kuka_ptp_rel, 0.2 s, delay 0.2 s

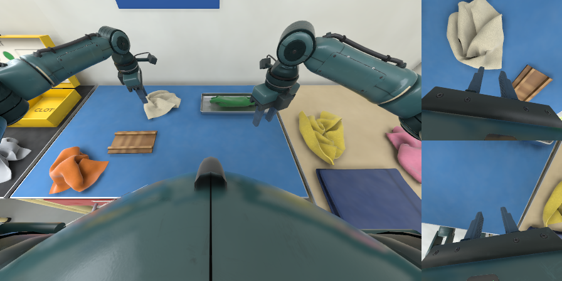R joints 79 43 -71 113 87 -103 43, 414 -164 953, 0 1 -100, 42 -91 -1, 39. L joints 85 39 -86 68 84 -86 -44, 592 278 903, 8 -1 -100, -96 -28 -7, 34. Torso joints 356. Base. Head 0 54. Camera 102 0 1274, 58 0 -81, 0 -100 0

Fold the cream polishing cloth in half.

L: PTP_REL {A1 -1.05, A2 -0.08, A3 -0.09, A4 -0.26, A5 0.04, A6 0.30, A7 -7.46}
L: GRIP(33.7)
